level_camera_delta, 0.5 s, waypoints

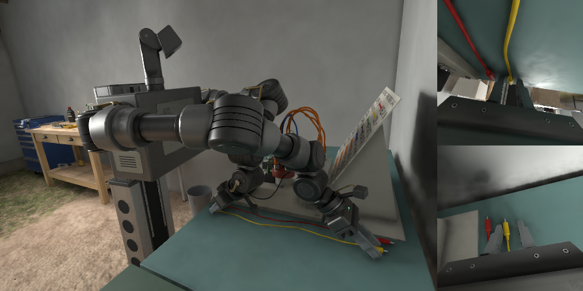R 340 421 477, 60 71 -37, -52 0 -86, 32. L -47 421 724, -52 71 48, -68 0 -73, 25. Base. Camera 1237, -2 26 97, 100 9 0

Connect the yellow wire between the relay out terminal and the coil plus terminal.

R500502501501500501468 L501501500500500499475 B500500500
